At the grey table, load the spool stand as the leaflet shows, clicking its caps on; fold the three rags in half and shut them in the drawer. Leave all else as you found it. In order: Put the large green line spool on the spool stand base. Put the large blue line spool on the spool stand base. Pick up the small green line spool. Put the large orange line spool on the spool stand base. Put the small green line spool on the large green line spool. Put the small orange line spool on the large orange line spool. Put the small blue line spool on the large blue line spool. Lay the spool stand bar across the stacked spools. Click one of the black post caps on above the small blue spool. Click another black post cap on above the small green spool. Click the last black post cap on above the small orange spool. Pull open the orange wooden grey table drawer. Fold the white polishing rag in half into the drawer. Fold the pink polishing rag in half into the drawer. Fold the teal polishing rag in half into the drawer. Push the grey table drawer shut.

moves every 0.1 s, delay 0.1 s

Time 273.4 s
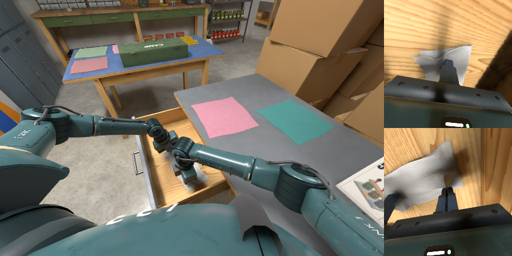C546 R495649318501600501539500408003e560579282 L481655358532594514586465536000e411565314 E518546

R498513495
R499508497
R500503499
hold
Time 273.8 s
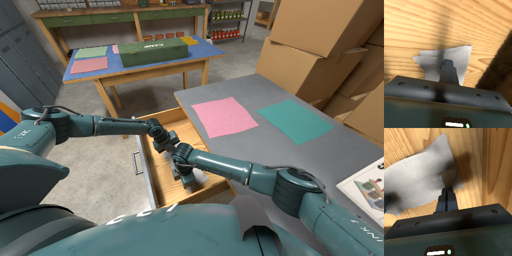C546 R495654316501600501539501408003e559582281 L481655358532594513586465536000e411565314 E518546

hold
R500500499500501500525
hold
hold
hold
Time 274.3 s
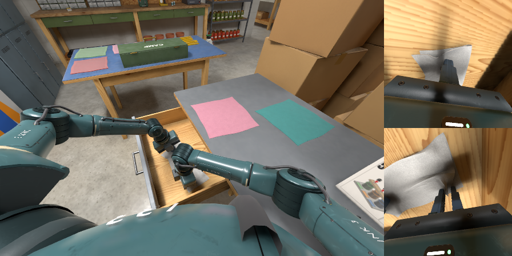C546 R495654316501600501539501408025e559582281 L481655358532594514586465536000e411565314 E518546

hold
hold
R500500501
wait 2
R500500500
hold
R500494500 L498498500
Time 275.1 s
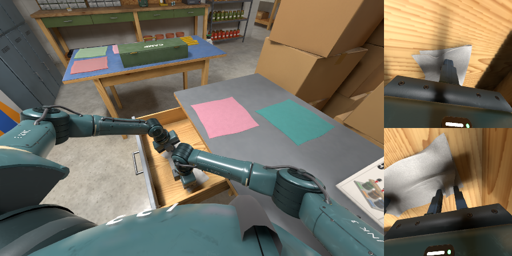C546 R495654316501600501539501408028e559582281 L481655358532594514586465536000e410565314 E518546

R500484500499499500500 L497492500e497492501
R500475501499499500504 L497485500500500500510
R500471501 L498482500500500500507
R500472501500500500506 L498482500500500500508
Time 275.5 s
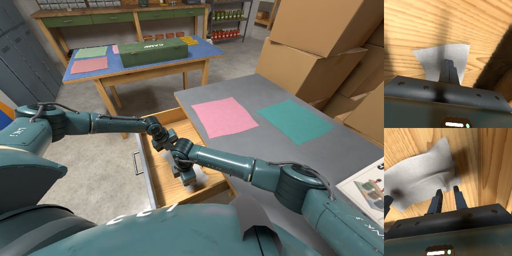C546 R495647316501600500539500408031e560580282 L480652358532594513587466536004e409563314 E518546

R499473502 L498481500
R499474502500497500500 L499480500500500500504
R499475502500493500500 L500480501
R501476504500489499500 L500480501500501500504
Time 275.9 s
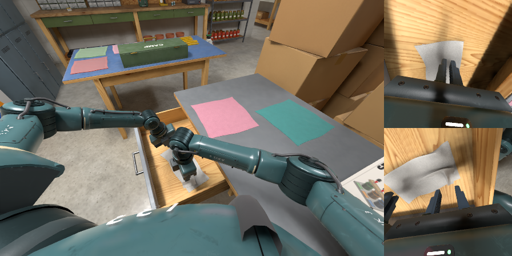C546 R495635317501600500542500409034e562575285 L479644358532594514586466537009e406559313 E518546

R502476505500487499500 L500479502501502501500
R503475507501487500504e504489505 L499478503502502502505
R505475508501487500500 L501477505502503503500
R506476510501486500500 L502475507503504504505
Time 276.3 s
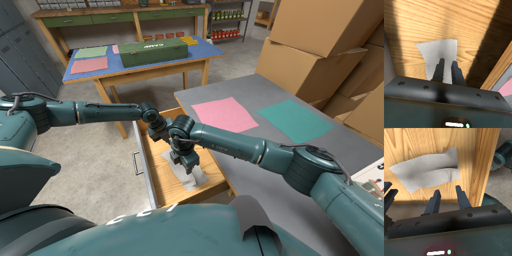C546 R496624320501600502559501420038e564569288 L479634359530594515588467533018e404554313 E518546

R507476512500485499500 L504473510504505505500
R508478512500486499503 L505473512504505505506
R508480513501486500500 L506473514504505504500
R509483514501485500500 L507475515504504504505e510488509
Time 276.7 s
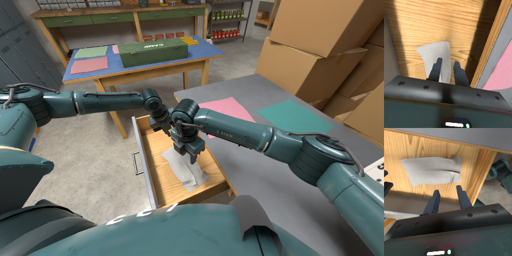C546 R499615325501600503575501434041e566562290 L481622364525595518592471525029e406551315 E518546

R510486515500485499500 L508475517504504505500
R510489514500485499504 L509478518504504505505
R509493514501485500500 L509482518504505504500
R509497514501485500500 L510486518504505504505
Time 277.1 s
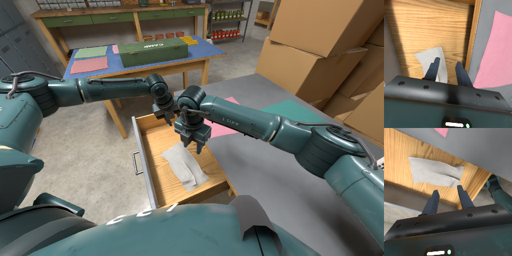C546 R503610331501600503588501452045e568558291 L485613371520595522595476518039e411546319 E518546

R510499514501485499500 L510491518504505505500
R511500515501485499500 L511495517504504505500
R512500515501485500500 L511498517504504504500
R512500515500485500500 L511499517504504504500
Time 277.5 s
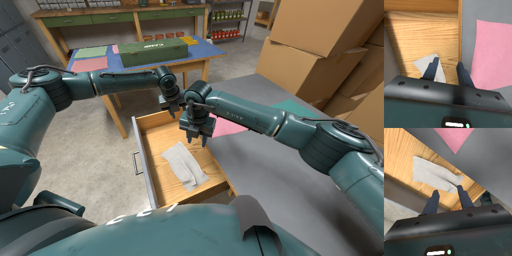C546 R507609337500600505596501472045e569556291 L489610378515595526598482510044e419545323 E518546

R512500515500485499500 L512499517504504504500
R512500515501486499500 L514500517504504504500
R513500515501486500500 L514500518504504504500
R514500515501486500500 L515499519503504504500
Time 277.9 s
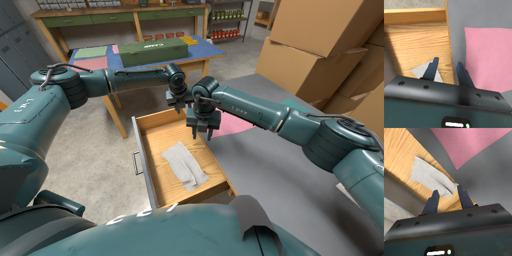C546 R512609343500600505600501492045e570554292 L494610386511594531599487504044e428546326 E518546

R513500515501486500500 L515499518503504504500
R513500515501487499500 L515499517503504503500
R514500515500488499500 L515500517504503503500e524498504
R513500515500488499500 L516500517504503503500e526498504
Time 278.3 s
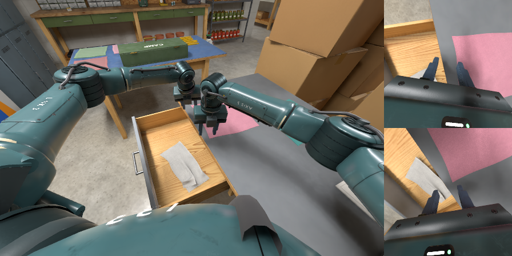C546 R518609349499600506599500511045e570553292 L500610393508594534600493498044e438546328 E518546

R513500514501489500500 L516499517503503503500e526499502
R512500514501489500500 L515500516502503503500
R512500514501490500500 L514500516503503503500
R511501512500490500500 L514501514503503503500
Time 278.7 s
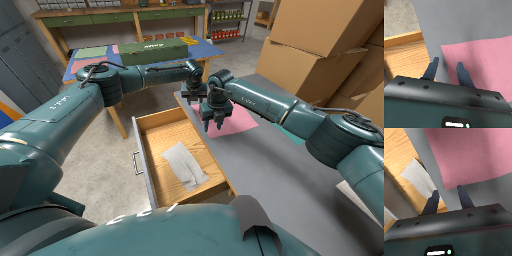C546 R522609355499600506597500525045e570552292 L506610399505593537600497494044e447546329 E518546

R511500512500491500500 L513500514503503502500
R508499509501493499500 L511499511502502502500
R504500505 L505500506501501501500
R501500501500499500500
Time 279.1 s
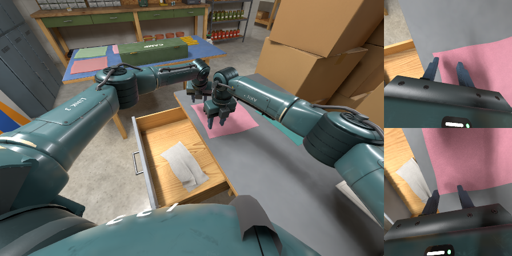C546 R526610359498600507593499536045e568551292 L511610404504592540600500490044e458547329 E518546

L499500500
R500500500500500500500
R500502499 L500501501
R500504499 L499503502
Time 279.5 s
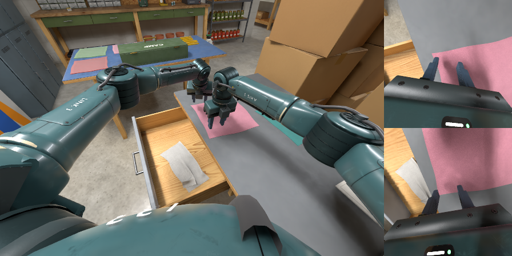C546 R526610359498600506593500537045e568551292 L511610404504592540599500490044e458547329 E518546

R500507498 L498506502
R500509498 L497507502
R499510498500500500497 L497508502500500500497
R499510498 L498509502
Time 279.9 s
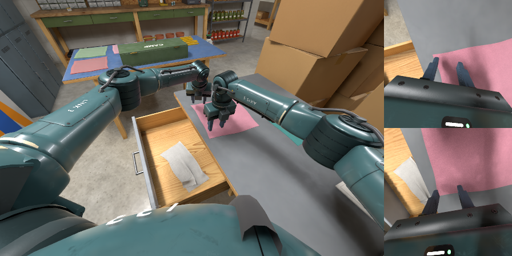C546 R526613358498600506593499536045e569552292 L510612405504592540600500490044e458548328 E518546

R499510499 L499509502
R500510499 L500509502
R500510499500500501500 L500509501501500499500
R500510499 L500509500
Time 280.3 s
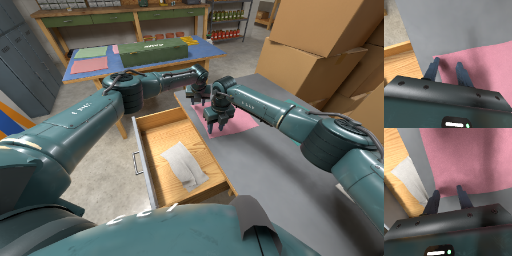C546 R526617358498600506593500536042e569554292 L509616406504592540599500490041e460550328 E518546

R500509500 L499508500
R500507500 L500507500
R500505500 L500505500
R500503500500500500497
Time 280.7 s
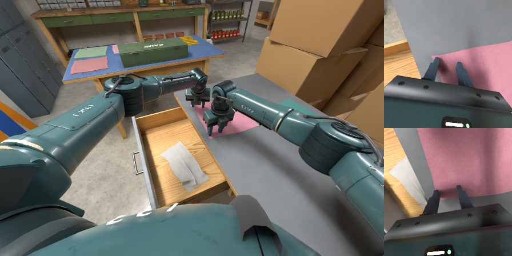C546 R526620357497600507593500536042e568556291 L509619406505591541599500490041e459552328 E518546

hold
R500504500500500500490
hold
R501504500499500500509
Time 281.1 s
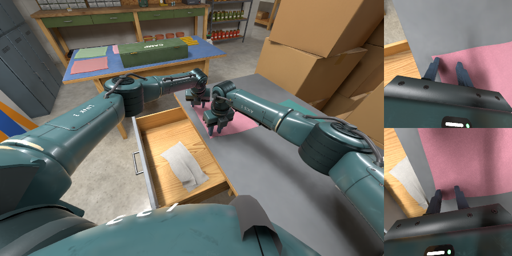C546 R526620358497600507593500537032e568556292 L509619406504591541599500490041e460552328 E518546

hold
hold
hold
R501503500500501500495 L500502500499500500495
hold
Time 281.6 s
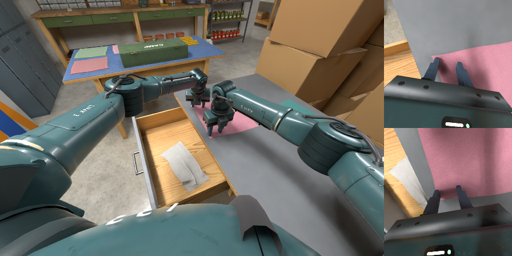C546 R526620358497600506593500537040e568556292 L509619406505591541599500490041e460552328 E518546

R501503500500500500500
L501502500500500500497
hold
hold
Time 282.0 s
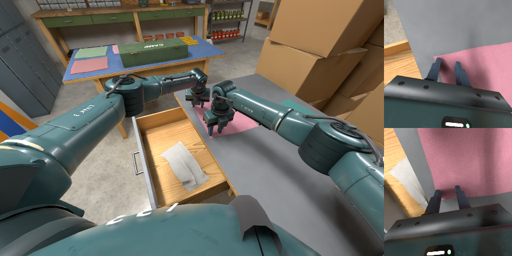C546 R526620358497600507593500536035e568556292 L509619406504591541600500490033e460552328 E518546

hold
R500504500500500500494 L501502500500500499497
hold
hold
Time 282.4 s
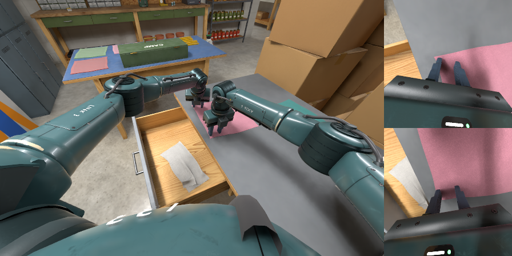C546 R526620358497600507593500536030e568556292 L509619406504591541600500490031e460552328 E518546

hold
R501504500500500500495 L501502500499500500494
hold
hold
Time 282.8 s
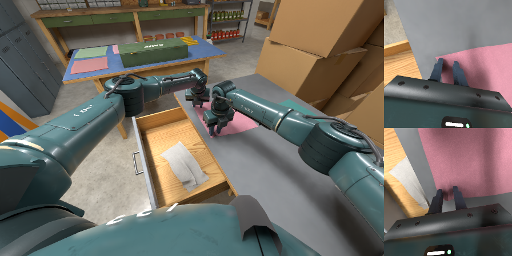C546 R526620358497600507593500536026e568556292 L509619406504591541600500490025e460552328 E518546

hold
R501504500499500500494 L501502500500500500495
hold
hold
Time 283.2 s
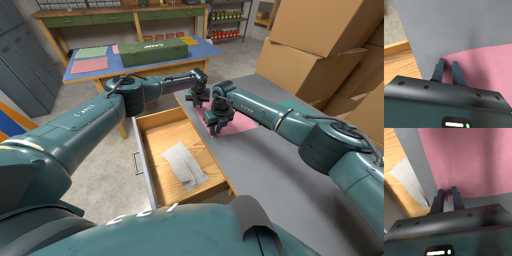C546 R526620358497600506593500537020e568556292 L509619406504591541600500490020e460552328 E518546

hold
R500503500500500500495 L501502500500501499494
hold
hold
L501502500
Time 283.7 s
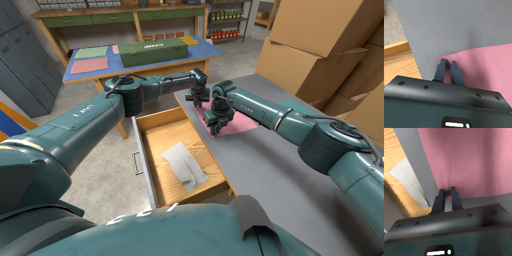C546 R526620358497600507593500537016e568556292 L509619406504591541599500489014e459552328 E518546

R500504500500500500494 L501502500499500500496
hold
hold
hold
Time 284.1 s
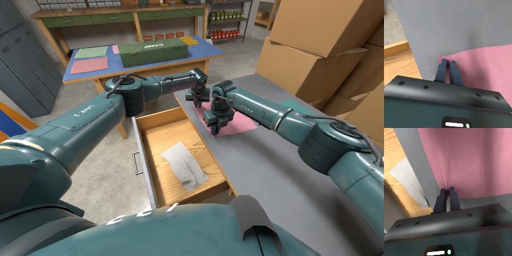C546 R526620358497600507593500537009e568556292 L509619406504591541599500490010e460552328 E518546

R500503499500500500497 L501502500500500500497
hold
R501504500499501500504
hold
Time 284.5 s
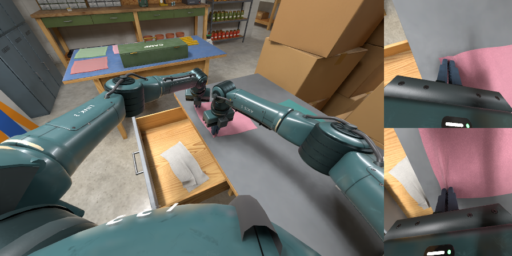C546 R526620358497600507593500537004e568556292 L509619406504591541599500490005e460552328 E518546

hold
R501504500500500500500
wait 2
R500501501 L500501501
hold
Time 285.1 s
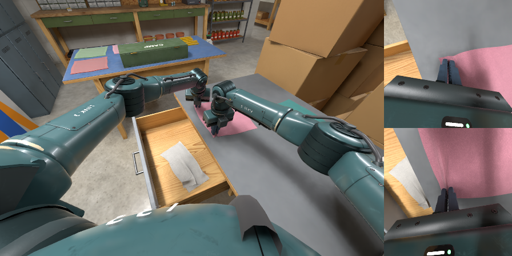C546 R526620358497600507593500536005e568556292 L509619406504591541599500490005e460552328 E518546

hold
R500501500
hold
R500501500500500500495 L500501500500500500495
hold
R500502500 L500502500
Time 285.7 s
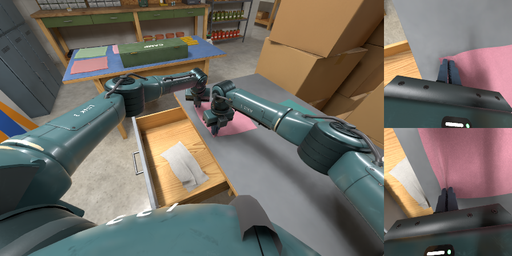C546 R526620358498600506593500536003e568556292 L509619406504591541599500490000e460552328 E518546

hold
hold
hold
R502500496 L502502496
R504498491 L504503491
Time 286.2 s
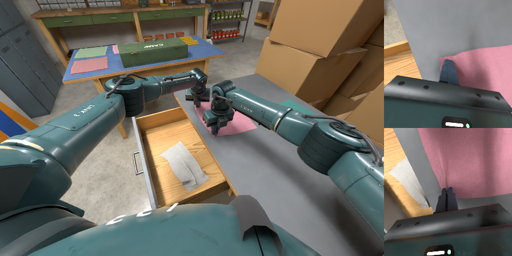C546 R526620357498600506593500536003e569556291 L509619406504591541599500490000e460552328 E518546

R507498486 L506503485
R507499482 L508502481
R508500479 L509502478
R509500478 L509502477
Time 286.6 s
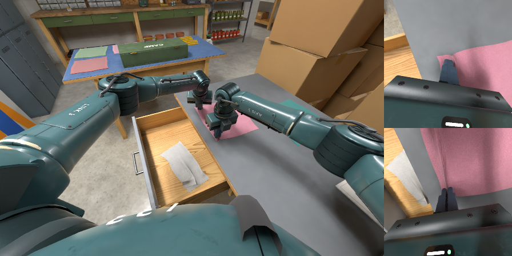C546 R528619351498600507593500536003e576557290 L512619400504591541599500490000e456552328 E518546

R510500476 L510502475500500500500
R510501475 L510502474
R510501474 L511502473
R511500474 L511502473
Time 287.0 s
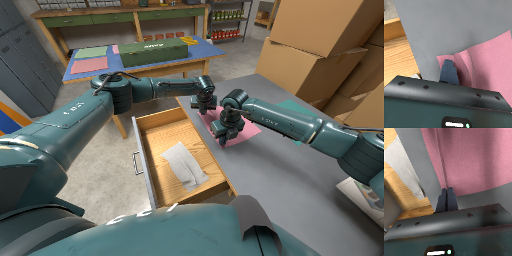C546 R532619342498600507593500536003e586558286 L516619391504591542599500489000e452551328 E518546

R511500475 L511502474
R510500477 L510502475
R508500479 L509502478
R507500481 L508502480e503497501
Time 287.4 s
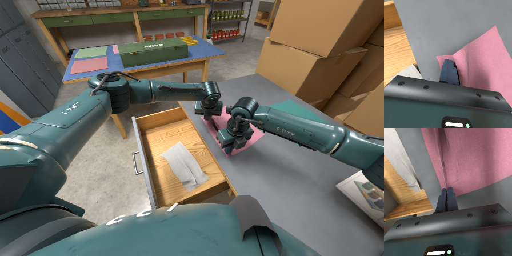C546 R537619331498600507593500536003e597559280 L520619380505591541599500489000e451551329 E518546

R506501484 L507502483
R505501488 L505501487
R503500493 L503496492499499500500
L502490496498498500516
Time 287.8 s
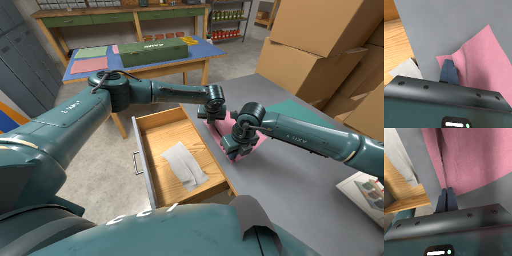C546 R539619325498600506593500536003e601559278 L522619374504591541599500490000e451549329 E518546

R500500500 L502485498496496500500
L501484499493493500530
L501488498491490499500
L502491498489488498523
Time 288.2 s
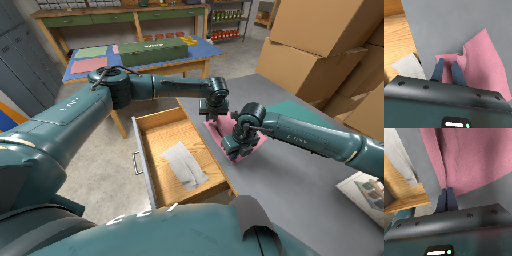C546 R539619325498600506593500536003e601559278 L523613374501594533600499499030e453547329 E518546

L502495498488488498500
L502498498488488499500
L502500498488487499500
L502500498489487499500
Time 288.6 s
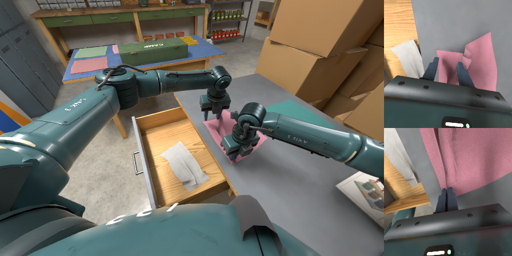C546 R539619325498600506593500536003e601559278 L524611373499598519599498515044e457547329 E518546

L502500498489488498500
L502500498490489498500
L502500499492491499500
L501500499495494500500
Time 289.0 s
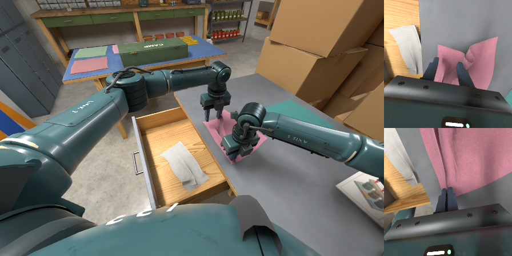C546 R539619325498600506593500536003e601559278 L525611372500600503595499532044e463548328 E518546

hold
L499500500499499500500
hold
hold
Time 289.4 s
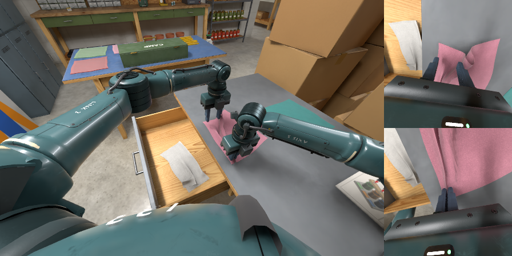C546 R539619325498600506593500536003e601559278 L525611372500600500593500536044e465549327 E518546

hold
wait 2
L500503501
L499506502
L499509503
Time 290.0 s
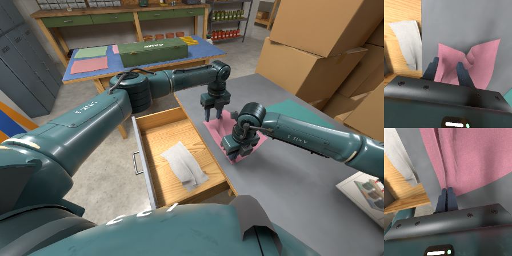C546 R539619325498600506593500536003e601559278 L524613372500600500593500536044e465549327 E518546

L499509503501500500497
L499510502
L499510502
L499510501
